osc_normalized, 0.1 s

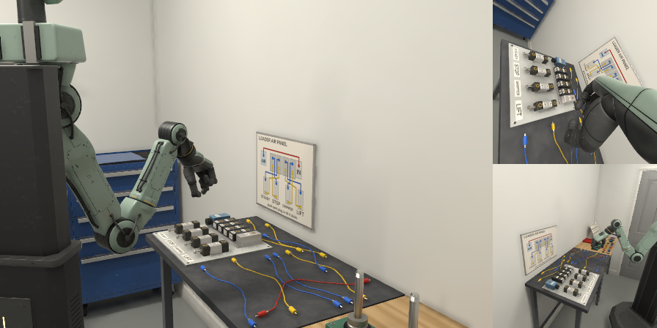R 488 -288 241, -5 -25 -97, 98 -21 0, 12, tips 22 34 129, 24 78 130, 8 53 89, -14 48 80. Base. Camera -1032 -621 651, 97 12 -19, 12 -99 0

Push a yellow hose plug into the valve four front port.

[-0.005, -0.003, 0.001, 0.000, 0.000, 0.000, 0.79, 0.000, 0.000, 0.000, 0.000, 0.000, 0.000, 0.000, 0.000, 0.000, 0.000, 0.000, 0.000, -0.001, 0.000, 0.005]
